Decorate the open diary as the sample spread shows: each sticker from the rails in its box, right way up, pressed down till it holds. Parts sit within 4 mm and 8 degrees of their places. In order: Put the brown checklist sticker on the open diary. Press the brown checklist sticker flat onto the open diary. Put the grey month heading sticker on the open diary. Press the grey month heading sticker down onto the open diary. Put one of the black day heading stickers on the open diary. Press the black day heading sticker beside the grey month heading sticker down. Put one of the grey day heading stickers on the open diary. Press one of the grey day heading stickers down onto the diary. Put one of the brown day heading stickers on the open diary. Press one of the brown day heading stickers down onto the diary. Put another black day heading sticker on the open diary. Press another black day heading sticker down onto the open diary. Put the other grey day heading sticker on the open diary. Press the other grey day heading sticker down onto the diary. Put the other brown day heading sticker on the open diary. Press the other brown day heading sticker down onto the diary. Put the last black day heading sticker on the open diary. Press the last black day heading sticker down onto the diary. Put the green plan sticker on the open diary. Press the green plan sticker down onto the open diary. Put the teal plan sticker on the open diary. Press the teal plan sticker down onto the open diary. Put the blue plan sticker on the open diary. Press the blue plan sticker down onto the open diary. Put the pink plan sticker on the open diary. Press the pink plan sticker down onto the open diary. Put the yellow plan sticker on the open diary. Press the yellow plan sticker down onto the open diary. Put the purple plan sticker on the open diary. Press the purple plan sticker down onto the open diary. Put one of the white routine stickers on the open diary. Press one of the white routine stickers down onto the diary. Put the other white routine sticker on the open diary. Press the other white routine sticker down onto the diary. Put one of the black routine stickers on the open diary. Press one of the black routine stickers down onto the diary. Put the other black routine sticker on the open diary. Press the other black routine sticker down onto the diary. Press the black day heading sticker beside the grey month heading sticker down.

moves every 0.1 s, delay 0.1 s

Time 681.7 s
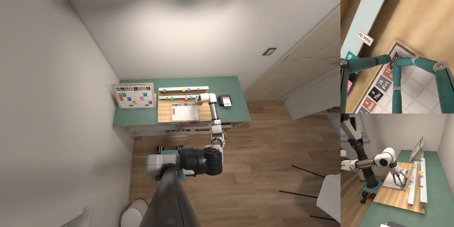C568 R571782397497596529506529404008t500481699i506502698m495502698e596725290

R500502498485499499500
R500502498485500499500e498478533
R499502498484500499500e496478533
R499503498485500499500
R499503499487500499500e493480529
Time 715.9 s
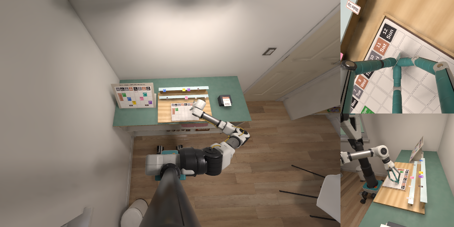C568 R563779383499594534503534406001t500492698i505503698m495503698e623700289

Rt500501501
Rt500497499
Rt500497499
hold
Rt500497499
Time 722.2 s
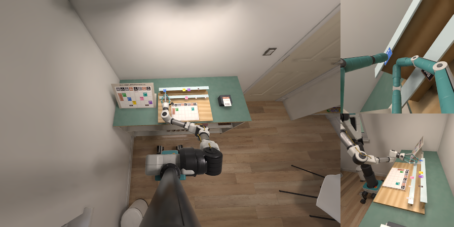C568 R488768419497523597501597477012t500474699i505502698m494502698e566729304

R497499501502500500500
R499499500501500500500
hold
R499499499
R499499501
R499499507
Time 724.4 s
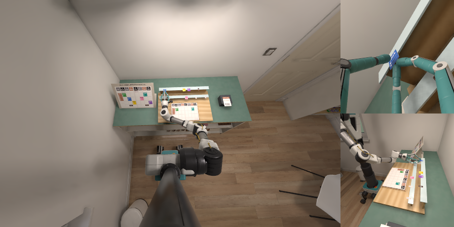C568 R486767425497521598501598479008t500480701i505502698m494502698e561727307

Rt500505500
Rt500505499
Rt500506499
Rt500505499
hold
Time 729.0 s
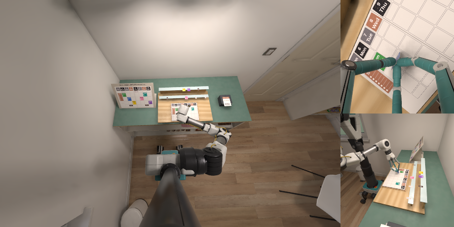C568 R528779372499594534504534406001t500491699i505503698m495503698e602718295

Rt500497499
hold
Rt500496500
Rt500495500
Rt500495500
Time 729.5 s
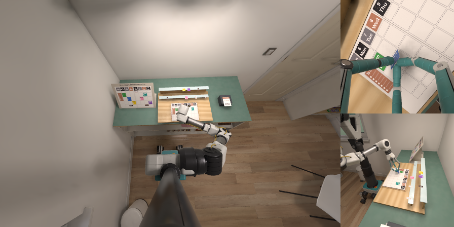C568 R528779372499594534503534406004t500486698i505502698m495502698e602718295

Rt500494501
Rt500494501
Rt500494501
Rt500495500
Rt500496500
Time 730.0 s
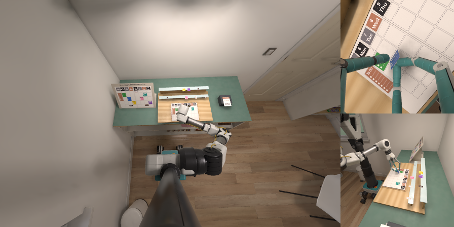C568 R528779372499594534503534406011t500476700i505502698m495502698e602718295

hold
hold
R499502499497500500500
R499505498494499500500
R499507496490499500500
R499508493487499499500
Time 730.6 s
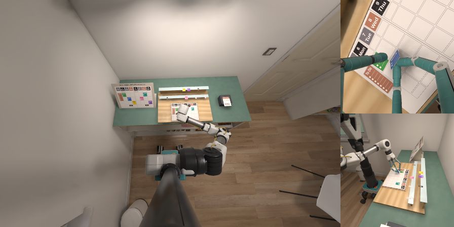C568 R528780372499595532504532405013t500473699i505502698m495502698e602718295

R499507494486499499500
R499505496485500499500
R499503498485500499500
R499503499484500499500
R500503499485500499500
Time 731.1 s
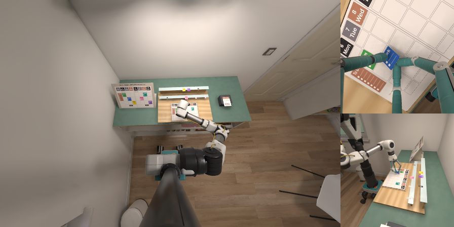C568 R528783369500599513505513401013t500473699i505502698m495502698e598717301

R499504500486500500500
R499504500488500499500
R499505500490500500500
R499507499491500499500
R499507500493500500500
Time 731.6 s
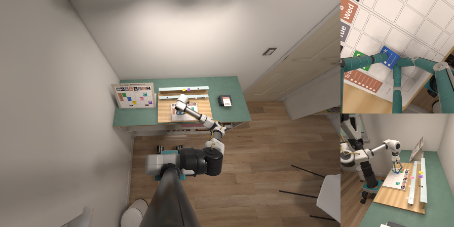C568 R528785368500600494505494400013t500473699i505503698m495503698e593715307

R499507498
R499507496t500499501
hold
R499507494498500499500
hold
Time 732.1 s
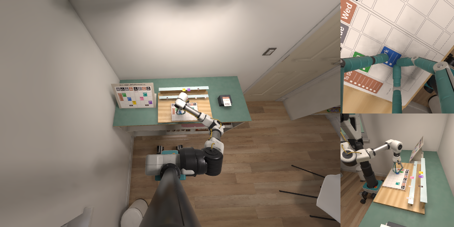C568 R528785369500599490505490401011t500476698i505502698m495502698e591715310

hold
R500507495t500499501
hold
R500502496
R500494496
R502490499502500500500
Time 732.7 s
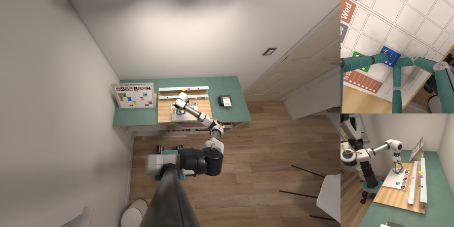C568 R528785368501599490504490401012t500474698i505502698m495502698e591715310

R505489505509500500500
R508490510517500501500
R510494512522500501500
R510497513524500501500
R510498513524500501500
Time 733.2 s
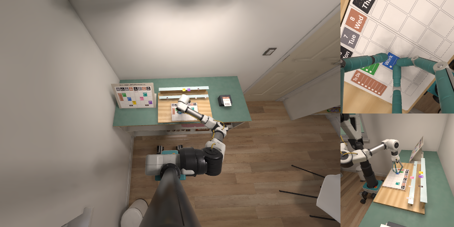C568 R531782372500600507504507400012t500474699i505502698m495502698e596714305

R509499513524500501500
R510499513524500501500
R510499514525500501500
R510499514525500501500
R509500514525500501500e514508467
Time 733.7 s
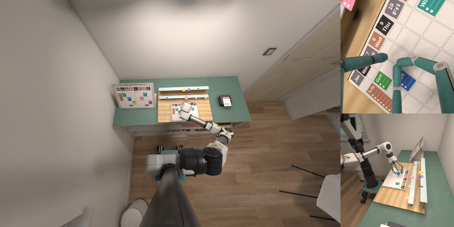C568 R535782380499592539504539408012t500474699i505502698m495502698e605715295

R510501514525500501500
R510501514525500501500
R510501515525500501500
R510501515525500501500
R509501515525500501500
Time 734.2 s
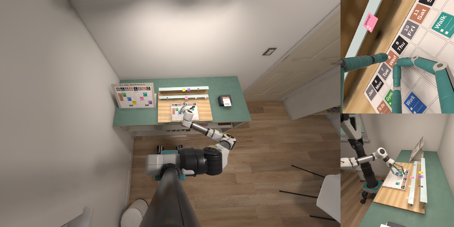C568 R540781389498573568503568427012t500474699i505502698m495502698e609719283

R510501515525500501500
R509502515525500501500
R510502516525500501500
R509503516525499501500
R509503515524499500500
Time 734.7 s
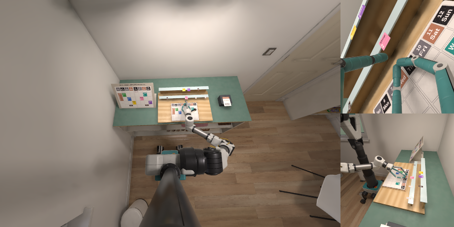C568 R544780398498546589501589454012t500474699i505502698m495502698e607724272

R509503514523499500500
R506503511519499500500
hold
hold
hold
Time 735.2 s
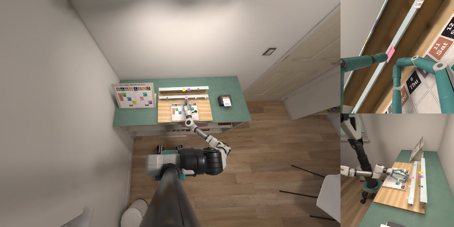C568 R547781403497522598501598478012t500474699i505502698m495502698e601730269

hold
hold
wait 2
R499499506
R499499512
R498498515
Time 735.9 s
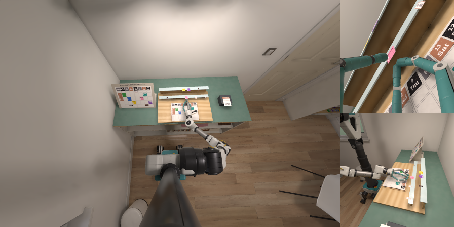C568 R547780404497521598501598479012t500474699i505502698m495502698e601729270

R498498514
R498497509
R499496505
hold
hold
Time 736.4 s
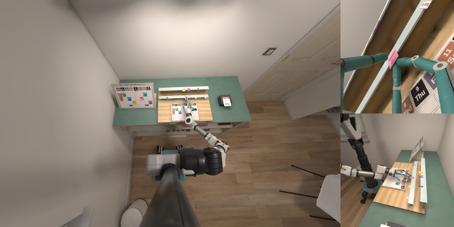C568 R547780409497521598501598479012t500474699i505502698m495502698e599730273

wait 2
Rt500502501
hold
Rt500502501
Rt500503501
Rt500503501
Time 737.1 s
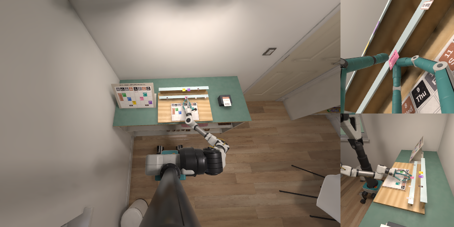C568 R547780409497521598501598479011t500476700i505502698m495502698e599730273

Rt500504500
Rt500505500
Rt500506499
Rt500505499
Rt500506499
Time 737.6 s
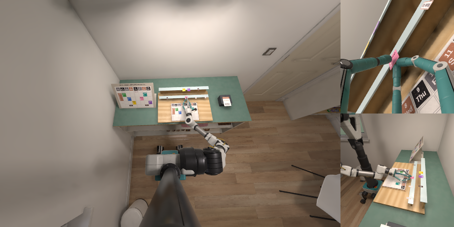C568 R547780409497521598501598479006t500483701i505502698m495502698e599730273

Rt500505500
Rt500505500
Rt500504499
Rt500506499
Rt500507498
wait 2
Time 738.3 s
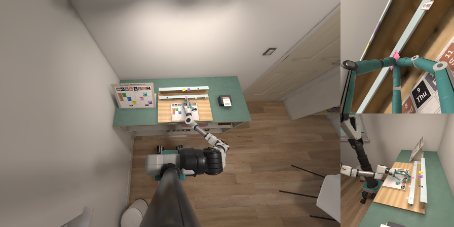C568 R547779409497521598501598479001t500491700i505503698m495503698e599730273

Rt500506498
R499500499t500505498
R499499499
R499497499t500504498
R499494499
R499492499
R499489496499500500500t500503499
R500486490495500500500t500502500
R500485483489500500500t500501500
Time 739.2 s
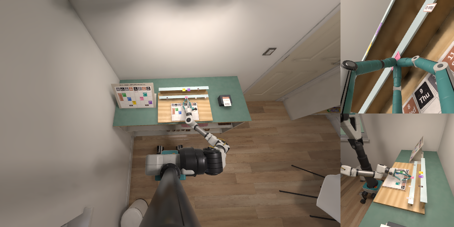C568 R547778409497521598501598479000t500492699i505503698m495503698e600729273

R500486477484501500500t500500501
R500489473479500499500t500499501
R501493471477500499500
R503497471475500499500
R505500471475500499500t500501499
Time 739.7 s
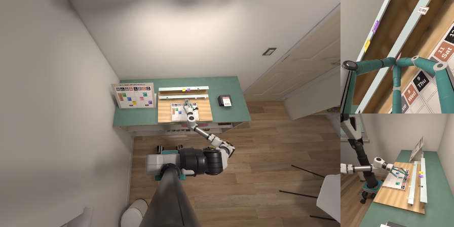C568 R548774401497542591501591458001t500491700i505503698m494503698e608724270

R506501472475500499500
R507500473475500499500t500500499
R507500474475500499500t500500499
R508500474474500498500
R507501474474500498500t500501499
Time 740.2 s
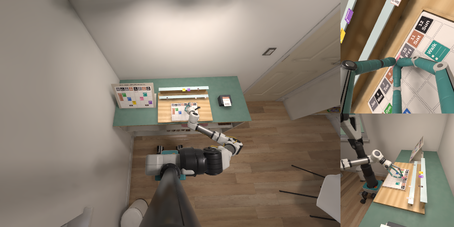C568 R551776388497570572502572430001t500490699i505503698m495503698e618714275

R507501474474500499500t500502500
R507501475475500499500t500503500
R507501477477500499500t500503501
R505500481482500499500t500502501
R502500488488500499500
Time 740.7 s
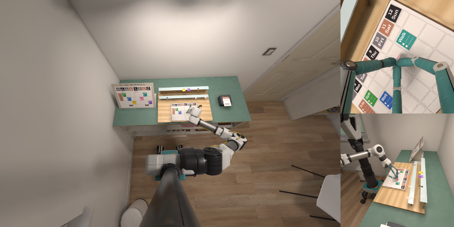C568 R554779377499590544503544410001t500492700i505503698m495503698e621706283

Rt500501499
R499499497t500500499
Rt500497499
Rt500498499
hold
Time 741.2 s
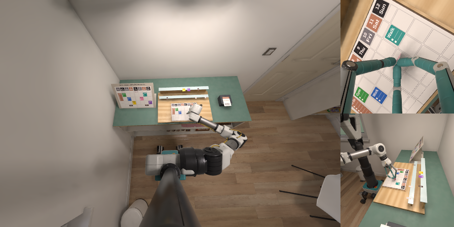C568 R555779373499594534503534406001t500490700i505503698m495503698e621705285

Rt500501500
Rt500497499
hold
Rt500497499
Rt500494501
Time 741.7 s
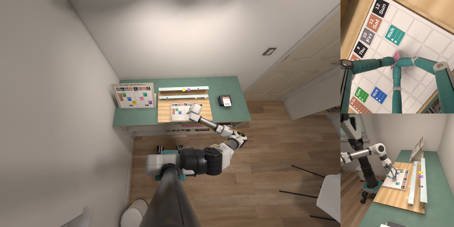C568 R555779373499594534503534406003t500487698i505502698m495502698e621705285

Rt500494501
Rt500494501
Rt500495500
Rt500495500
Rt500495500
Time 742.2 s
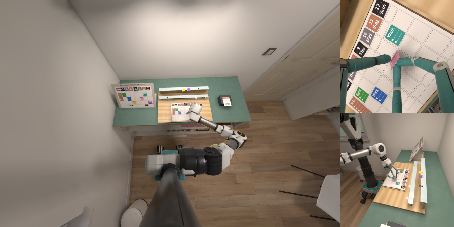C568 R555779373499594534503534406009t500479699i505502698m495502698e621705285

Rt500496500
hold
hold
hold
R498502500497500500500
R497505500494500500500
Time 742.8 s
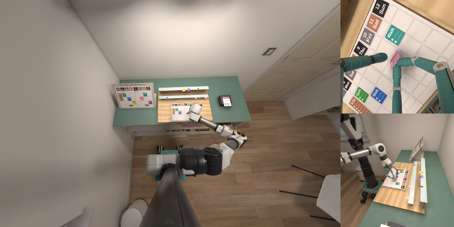C568 R555779373499594534503534406013t500473699i505502698m495502698e621705285

R497508497490500500500
R498509493487500500500
R499507493486500499500
R499504495485500499500
R499503498485500499500
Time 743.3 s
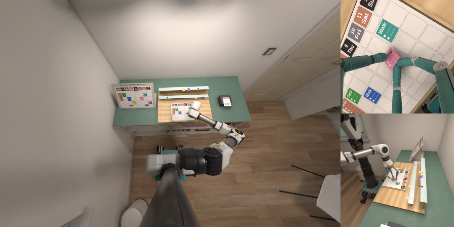C568 R554783371500598519503519402013t500473699i505502698m495502698e618705290

R499503499485500499500
R499503500485500500500
R499503500486500500500
R499504500488500500500
R499505500490500499500
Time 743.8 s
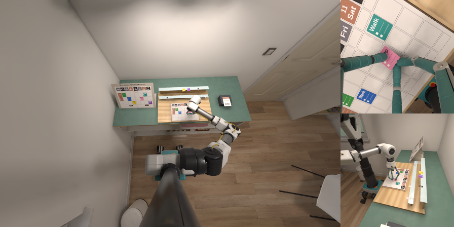C568 R554785369500600499503499400013t500473699i505503698m495503698e612705298

R499507499491500499500t500500501
R499507500493500499500
R499506498
R499507496497500500500t500499501
hold
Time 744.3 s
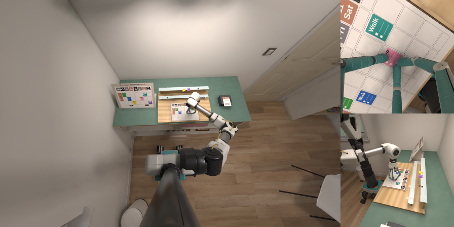C568 R555786370500600490503490401011t500476699i505502698m495502698e609705304

hold
hold
Ri505503501m495503501
Rt500499501
Ri505503501m495503501
Ri503502501
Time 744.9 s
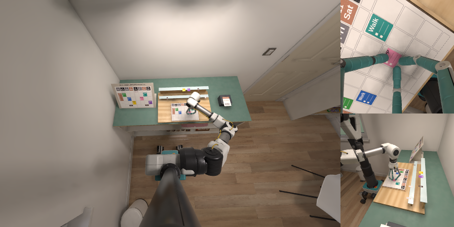C568 R555786370500600490503490401017t500476698i509505699m490505699e608705304

Rm499501500
Ri501501500
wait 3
R499504494
R499502494
R499499495
R499498496t500501500
R499498497
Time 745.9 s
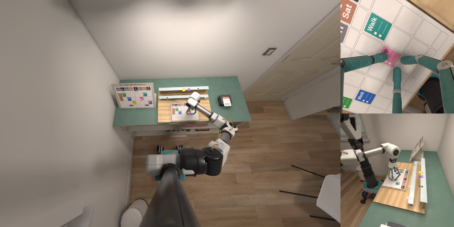C568 R554785369500599489503489401022t500474699i511507699m489506699e609705303

hold
hold
R500498499
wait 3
R499498497
R500498494e502503496
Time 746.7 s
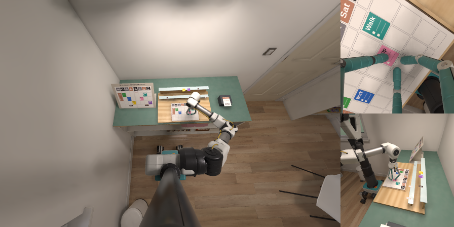C568 R555785368500599488503488401021t500475699i511507699m489506699e609705303

R500500494
R500503495
R499506497
R499507498
hold
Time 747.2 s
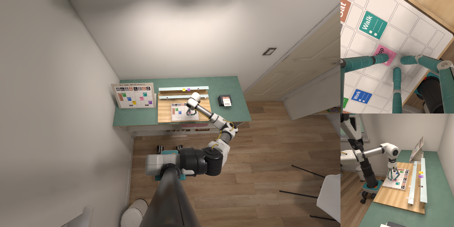C568 R555785367500599489503489401020t500476698i511507699m489506699e609706302

hold
hold
R499497498
R498488500501500500500
R496482506507500500500
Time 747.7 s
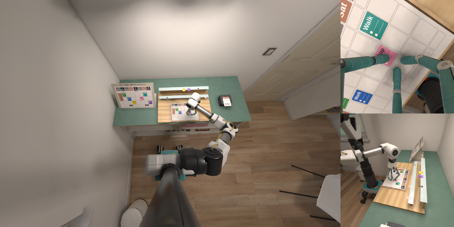C568 R555785368500599489503489401020t500476698i511507699m489506699e609706302

R493479513515500500500
R492480517521500500500
R491481520523500500500
R491482522524500501500
R490483522524499501500
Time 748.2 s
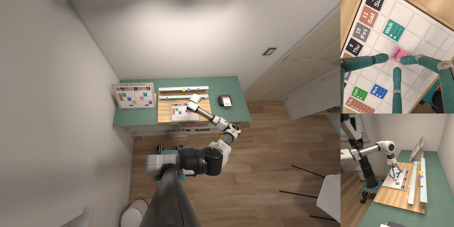C568 R552778375500599512503512401021t500476699i511507699m489506699e613705299

R491483521525500501500
R490483521525500501500
R490485522525500501500
R490487523525500501500
R490490525525500501500
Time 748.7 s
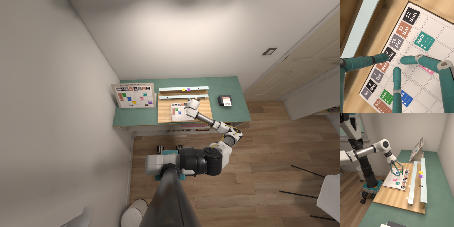C568 R549771387499590544503544410021t500476699i511507699m489506699e615707293

R490493525524500501500
R490496526525499501500
R491498527525499501500
R490501527525499501500
R490502527525500501500
